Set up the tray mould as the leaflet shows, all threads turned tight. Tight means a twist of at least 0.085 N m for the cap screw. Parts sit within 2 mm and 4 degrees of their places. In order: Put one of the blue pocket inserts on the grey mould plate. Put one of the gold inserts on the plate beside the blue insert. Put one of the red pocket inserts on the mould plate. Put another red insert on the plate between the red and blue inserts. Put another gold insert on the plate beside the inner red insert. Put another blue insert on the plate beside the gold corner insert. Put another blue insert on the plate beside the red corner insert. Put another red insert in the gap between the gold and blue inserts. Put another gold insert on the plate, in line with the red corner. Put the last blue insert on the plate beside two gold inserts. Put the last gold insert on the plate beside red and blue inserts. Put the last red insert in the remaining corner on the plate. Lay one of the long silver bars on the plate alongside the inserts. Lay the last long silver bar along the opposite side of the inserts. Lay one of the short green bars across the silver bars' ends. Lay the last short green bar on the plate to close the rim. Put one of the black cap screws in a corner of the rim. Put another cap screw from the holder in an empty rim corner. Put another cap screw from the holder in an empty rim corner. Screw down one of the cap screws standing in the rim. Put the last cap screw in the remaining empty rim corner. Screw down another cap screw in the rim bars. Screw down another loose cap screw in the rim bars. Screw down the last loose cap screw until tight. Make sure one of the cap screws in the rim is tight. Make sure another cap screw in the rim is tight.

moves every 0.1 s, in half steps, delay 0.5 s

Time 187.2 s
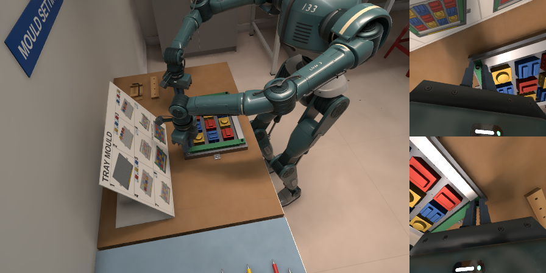C549 R460695477499600499413500548009e487630547 L470694409500600500517500599018e543627399

R498500499499610502500 L500500500498384499500
R497500500499610502500 L500500500500384497500
R497500500500610500500 L500500500500384500500
R497500500500612500500 L500500500500384500500
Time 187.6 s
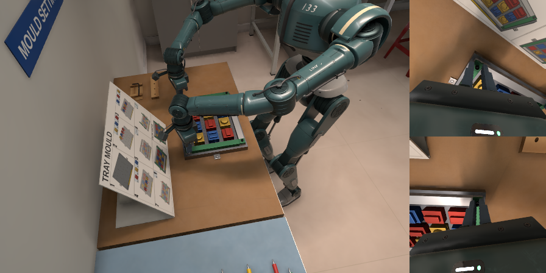C549 R460695477499600499478501597009e488633547 L470694408500600500435500576018e544628398

R497500500499610502500 L500500500500384500500
R497500500499610502500 L499500502500384500500
R497500500500602500500e503506500 L500500500500392500500
R497500500500564500500 L500500500501432498500
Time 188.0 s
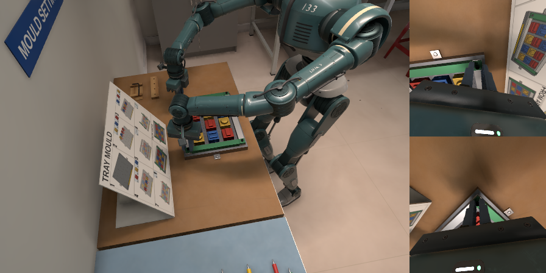C549 R460695477499600499558501582009e489635547 L470694408500600500400500497018e544629399

hold
hold
L500502500500500500500
R499500502500500500500
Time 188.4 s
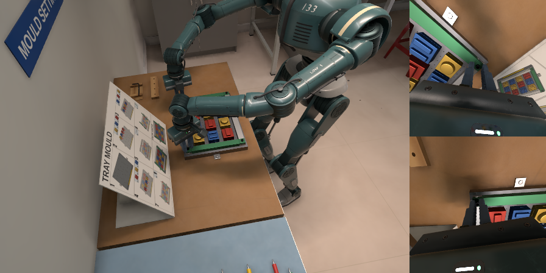C549 R460695477499600499599501512009e489638547 L470694408499600500438499421018e544630399

hold
R499500502500492500510 L500500500500508500482
R499500502500450500509 L500500500500550500500
R500500500500406500500 L500500500499594502500
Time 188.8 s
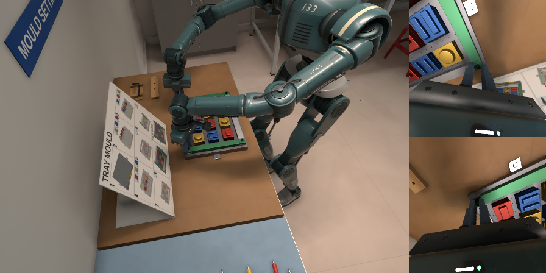C549 R460695477499600499600501494009e489638547 L470694409500600500455500411018e544630399

R501500498500386500500 L500500500499612502500
R500498500500386500500 L500500500500614500500
R499500502500384500500 L498500499500616500500
R500500500500384500500 L498500499500616500500
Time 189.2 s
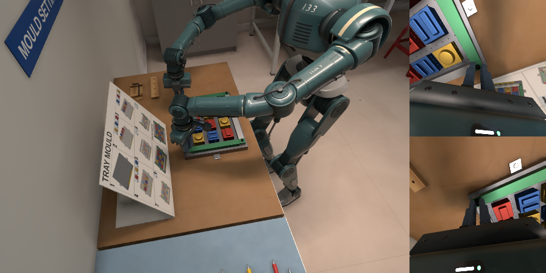C549 R459695477499600499598501519018e489637547 L470694409500600500433500426009e544630399

R500500500500384500500 L498500499499616502500
R500500500500384500500 L498500499500616503500
R500500500500386500500 L498500499502614501500
R500500500500386500500 L497500500500614500500
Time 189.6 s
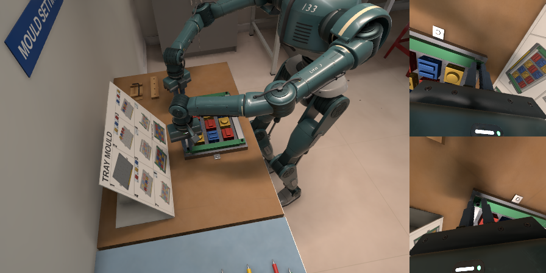C549 R460694477499600499557502582018e488635547 L470694409500600500400500493009e544629399

R500502500500384500500 L497500500499616502500
R498502499500382500500 L497500500500618503500
R498500499500384500500 L497500500502616501500
R500500500500384500500 L496500502502616501500
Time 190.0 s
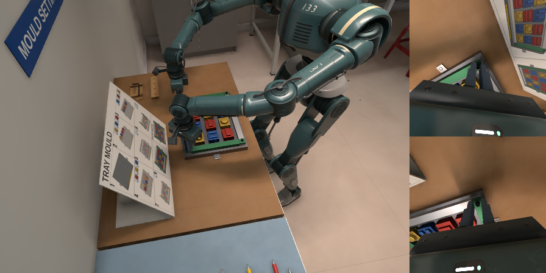C549 R460694477499600499472501596018e487632547 L470695409500600500431500573009e544628399

R500500500500384500500 L496500502502616501500
R500500500500386500500 L496500502502614501500
R500500500500384500500 L496500502502616501500
R500500500500384500500 L498500503502616501500
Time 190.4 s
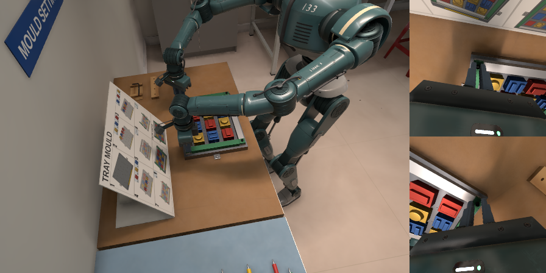C549 R460695477499600499408500539018e487630547 L470695408500600500513500599009e544628398

R500500500500386500500 L498500503502614501500
R499500502500384500500 L498500503502616501500
R499500502500384500500 L498500503502618501500
R500500500500384500500 L498500503502618501500
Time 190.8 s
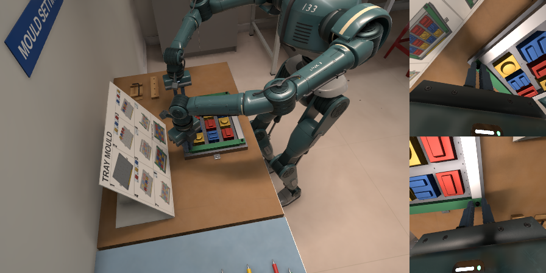C549 R460695477499600499412499453018e486628547 L470695408500600500585500552009e543627399

R500500500500384500500 L499500504502616501500
R500500500500384500500 L500500503502616501500
R500500500502386501500 L500500503500614500500
R500500500502394501500 L500500503500606500500
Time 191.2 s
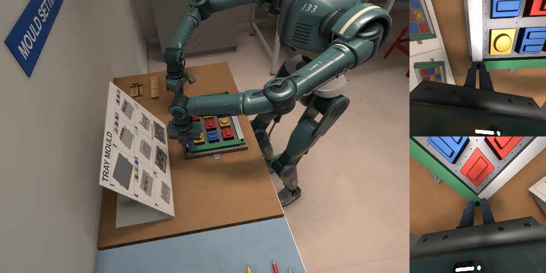C549 R460695477499600499480499402018e486627547 L470695408500600500595500467009e543626399

R500500500500434500500 L500500503500566500500
R500500500 L500500503500524500500
R500500500500496500500
hold
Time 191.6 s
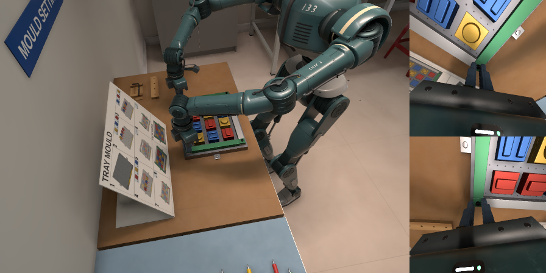C549 R460695477499600499571500430018e486625547 L470695408500600500525500403009e543626398

hold
R500500500500550500483 L502500501500450500510
R500500500500598500500e500498500 L502500501500402500509
R500500500498612499500 L502500501501386498500
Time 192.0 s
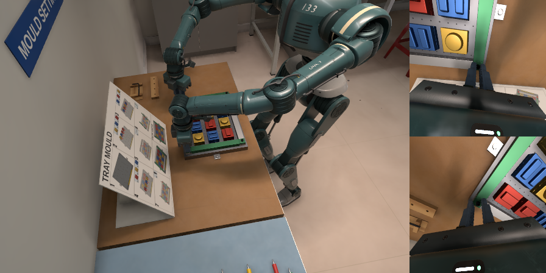C549 R460695477499600499583500445018e486625547 L470695408500600500505500400009e543626398

R500500500498616499500 L498500499500384500500
R500500500500616500500 L500500500500386500500
R500500500500616500500 L500500500500384500500
R500500500500616500500 L501500498500382500500
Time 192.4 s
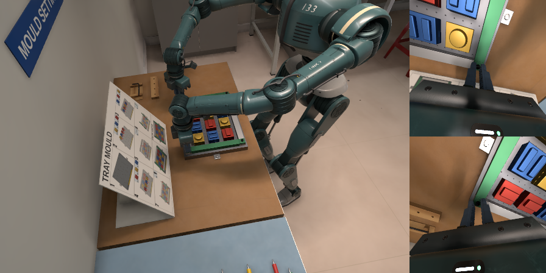C549 R460695477499600499558500419010e486625547 L470695409500600500540500408018e543626398

R500500500500614500500 L500500500500384500500
R500500500500616500500 L500500500500384500500
R498500499500616500500 L500500500500384500500
R498500499500618500500 L500500500500384500500
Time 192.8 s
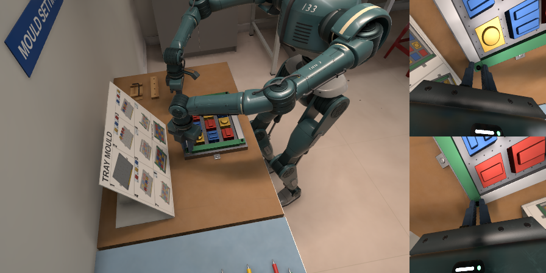C549 R460695477499600499464499407009e486626547 L470695409500600500599500483018e543626399

R498500499499616502500 L498500499500384500500
R498500499499614502500 L498500499500386500500
R498500499499616502500 L500500500500384500500
R498500499499616502500 L500500500500384500500
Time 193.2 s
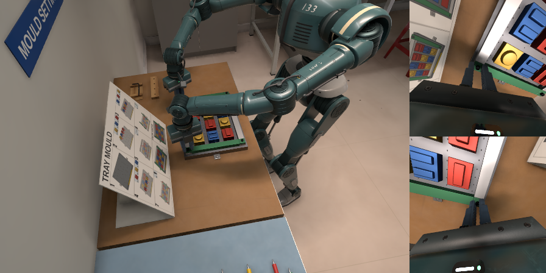C549 R460695477499600499409499459009e486628547 L470695409500600500582500558018e543627398

R498500499499616502500 L500500500500384500500
R498500499500616500500 L500500500501384498500
R498500499500616500500 L500500500501384498500
R498500499499616502500 L500500500500384500500
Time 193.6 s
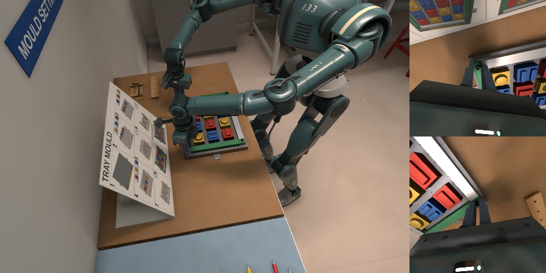C549 R460695477499600499416500554009e487630547 L470695408499600500496500600018e544627398

R498500499499616502500 L500500500498386499500
R497500500500616500500 L500502500498384499500
R497500500498616499500 L499502502500384500500
R497500500499614502500 L500500500500386500500
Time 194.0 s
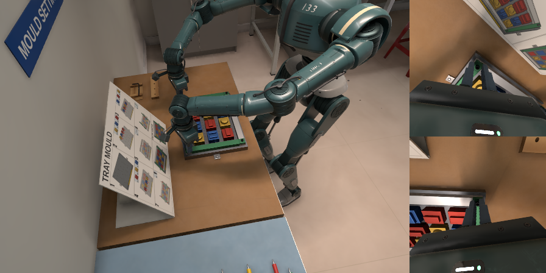C549 R460695477499600499479500598009e488633547 L470694408500600500427499568018e544628399

R497500500500614500500e503506500 L501500498500384500500
R497500500500616500500 L500500500500384500500
R497500500500608500500 L500500500501394498500
R497500500500566500500 L499500502501434498500
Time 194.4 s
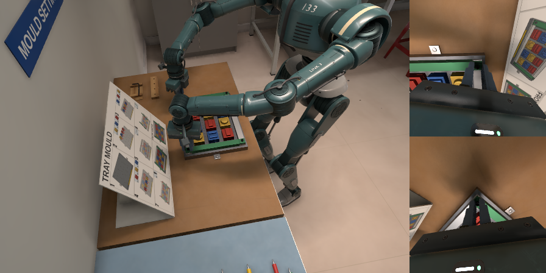C549 R460695477499600499570501571009e489635547 L470695409499600500403499476018e544629399

R499500502500524500500 L500500500500476500500
hold
hold
R499500502500450500510 L499500502500550500482
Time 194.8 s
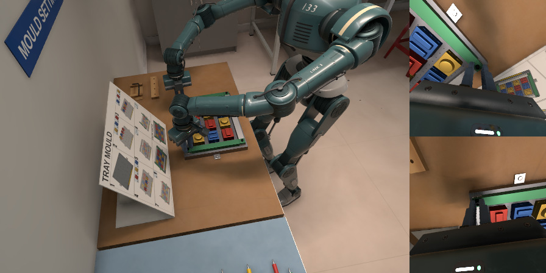C549 R460695477499600499600501504009e489637547 L470695408500600500445500417018e544629399

R499500502500402500509 L499500502500598500500
R500500500502386501500 L500500500500614500500
R500500500500384503500 L500500500502616501500
R501500498500384500500 L498500499502618501500
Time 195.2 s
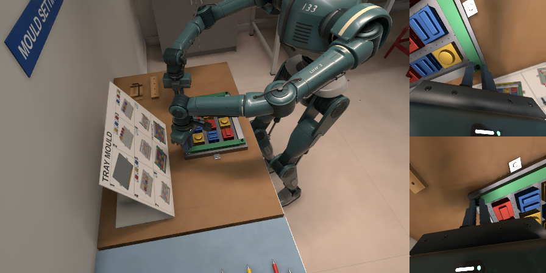C549 R460695477499600499600501494009e489638547 L470695408500600500454500411018e544629399

R500500500500384500500 L498500499499616502500
R500500500500382500500 L498500499499616502500
R500500500500384500500 L498500499500616500500
R498500499500384500500 L497500500502616501500
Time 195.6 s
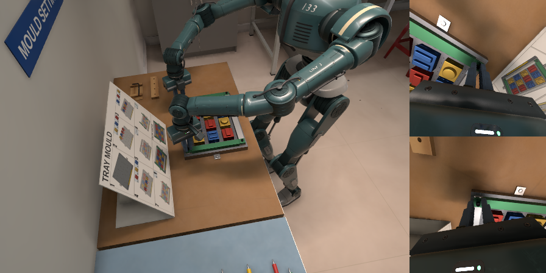C549 R460695477499600499566502575018e489635547 L470695409500600500402500482008e544629399

R500500500502384501500 L497500500500616503500
R500500500500386500500 L497500500500614503500
R500500500500384500500 L497500500502616501500
R500500500500384500500 L497500500502616501500
